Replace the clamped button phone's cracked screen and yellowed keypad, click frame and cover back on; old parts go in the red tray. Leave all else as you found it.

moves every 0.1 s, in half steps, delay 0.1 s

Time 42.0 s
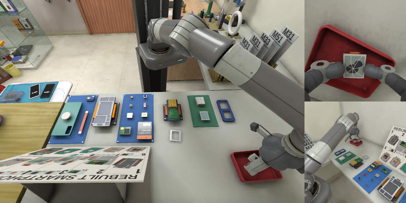C554 R590641281503600502586496551029t500471658i530616664m500524660r470616664e523559353

R500520500
R498508499
hold
hold
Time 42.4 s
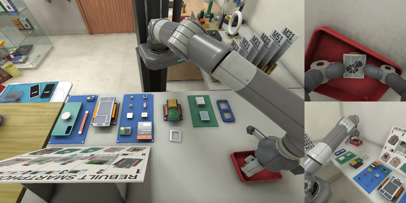C554 R590646281503600502586496551029t500471658i530616664m500524660r470616664e523561352

R500500500
Rm500498500
R500498500t500501500m500499500
Rt500499500m500501500
R500498500t500497500m500502500
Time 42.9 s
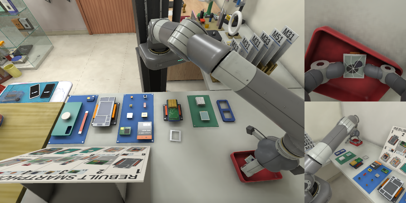C554 R590646281503600502586496551029t500471658i530616664m500524660r470616664e523561352

Rt500496500m500504500
Rt500497500i500504497m500505500r500504497
Rt500499500i500506495r500506495
Ri500507495r500507495
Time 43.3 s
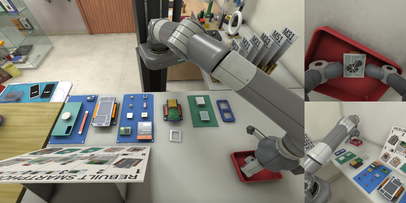C554 R590646281503600502586496551035t500468658i530616664m500527660r470616664e523561352

R500498500i500505496r500505496
R500488500i500503497r500503497
R499474502i500501499r500501499
R495452507500502500500i500504496r500504496
